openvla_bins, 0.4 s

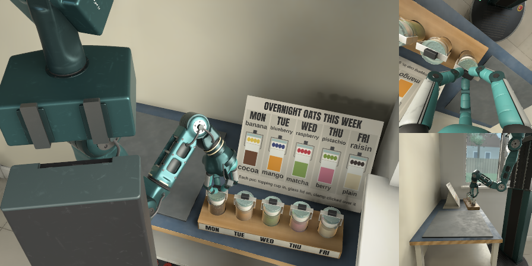R 58 158 1361, 1 72 70, -96 -18 20, 12, tips 0 -13 153, 14 8 152, -13 7 152. Base. Camera 2012, -2 -72 -70

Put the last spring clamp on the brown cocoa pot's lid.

128 133 133 128 128 128 0 128 128 128 128 128 128 128 128 128 128 128 128
